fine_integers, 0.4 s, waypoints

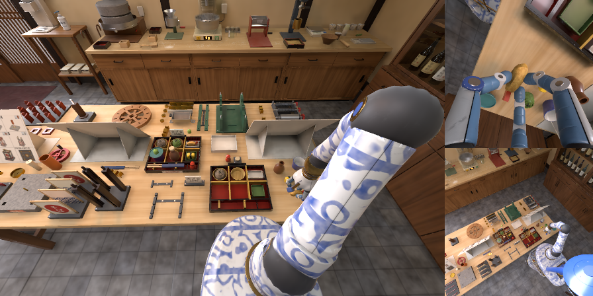R 345 -186 117, 1 -1 -100, 100 3 1, 19, tips 0 -20 146, 13 9 145, -13 9 144. Base. Camera 16 149 825, 63 -2 -77, -3 -100 0
34485,-18561,11704,21831,22388,48,1888,0,-2033,14632,1297,888,14468,-1340,923,14431,0,0,0

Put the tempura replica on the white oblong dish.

42777,-9638,12744,21943,22082,336,376,0,-867,14210,1302,-14,14273,-1340,121,14233,7,1,-1
